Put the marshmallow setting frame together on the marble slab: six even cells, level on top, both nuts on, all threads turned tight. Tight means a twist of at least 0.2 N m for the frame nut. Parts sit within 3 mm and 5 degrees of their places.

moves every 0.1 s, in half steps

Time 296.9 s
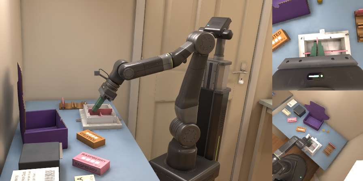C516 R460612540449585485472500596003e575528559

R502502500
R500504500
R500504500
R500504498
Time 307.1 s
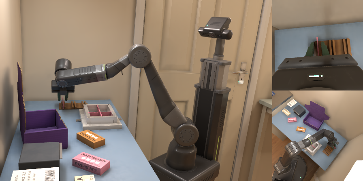C516 R411620594485583553596500528024e508547554

R502506500
hold
hold
R504496501500500500476
hold
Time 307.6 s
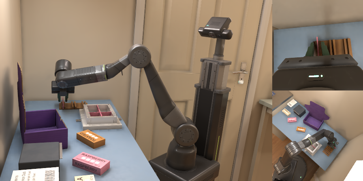C516 R411620594485583553596500528024e508548554

R502498500
hold
hold
hold
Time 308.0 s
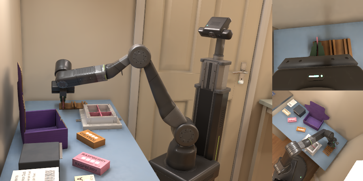C516 R411620594485583553596500528003e508548554

hold
hold
R502486500
R502472500
R504450499500498502500
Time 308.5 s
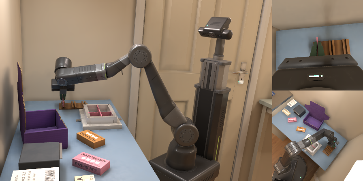C516 R411616594485583553596500528003e508547554

R507432495500496500500
R514426490500488500500
R523434483500478500500
R535454473500468500500
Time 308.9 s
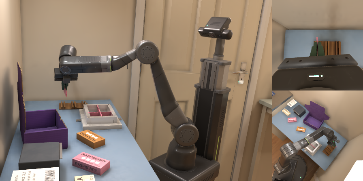C516 R414602591478583551592500540003e516542554

R542476464500460500500
R545490459500454500500
R549496457500452500500
R550498455498452500500
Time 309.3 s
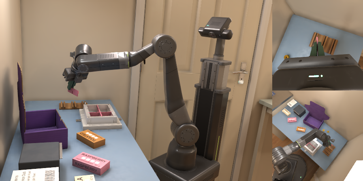C516 R424600582462583540573500569003e534534554

R550498455498452500500
R550500455500450500500
R552498454500450500500
R552498454498452500500
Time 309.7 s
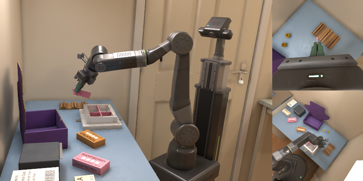C516 R435600572450583523542500591003e551530555

R552498454498452498500
R552500454500452498500
R552502454500450500500
R552508454498450498500
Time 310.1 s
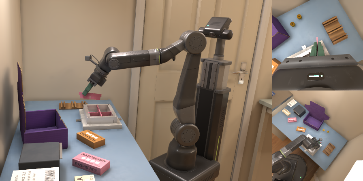C516 R446601562445583503506500600003e566528557

R552516456498452498500
R547524459500458500500
R540528466500464500500
R528524476500474498500
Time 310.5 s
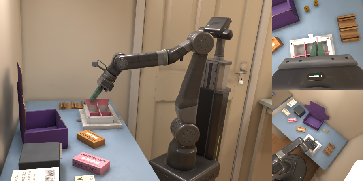C516 R455606553447584487476500597003e574528558

R516516486500486498500
R509508493500494500500
hold
hold
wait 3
